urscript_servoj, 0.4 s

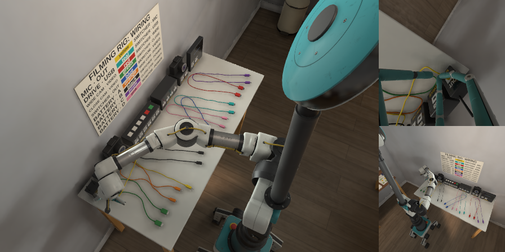R joints 102 -11 -98 49 -101 74 -120, 698 229 49, 39 2 -92, 92 6 39, 14, tips 0 -29 167, -1 -1 195, -9 -3 200. Torso joints 247. Base. Camera 144 426 1367, 25 -47 -85, -88 -47 0
servoj([1.7816, -0.1900, -1.7076, 0.8636, -1.7633, 1.2930, -2.0989])
rq_move(235)
set_thumb([0.000, -0.029, 0.167])
set_index([-0.001, -0.001, 0.195])
set_middle([-0.009, -0.003, 0.200])
set_torso([0.247])
set_base([0.000, 0.000, 0.0000])

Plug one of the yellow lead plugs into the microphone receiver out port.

servoj([1.7865, -0.1740, -1.7171, 0.9172, -1.7753, 1.2911, -2.0572])
rq_move(225)
set_index([0.010, 0.003, 0.201])
set_middle([0.004, 0.008, 0.196])
set_base([0.000, 0.000, 0.0002])
